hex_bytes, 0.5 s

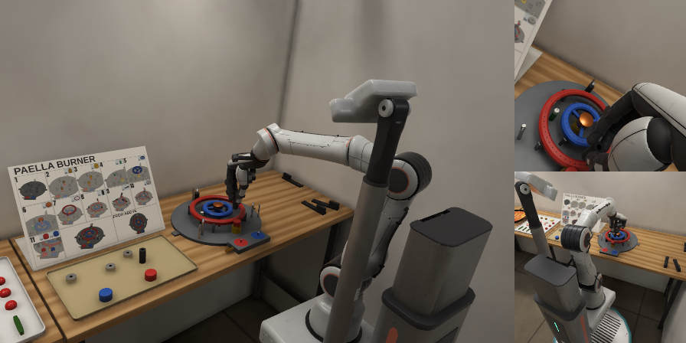R 0 622 1230, -1 100 -1, -50 0 86, 8, tips 22 52 176, 34 80 178, 9 81 178, -14 60 80, -31 60 72. Base. Camera 760, 5 39 92, 99 -12 0

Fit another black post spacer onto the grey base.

3B79F481580780898FFFF800800800800800800800800800800800800800800800800800800
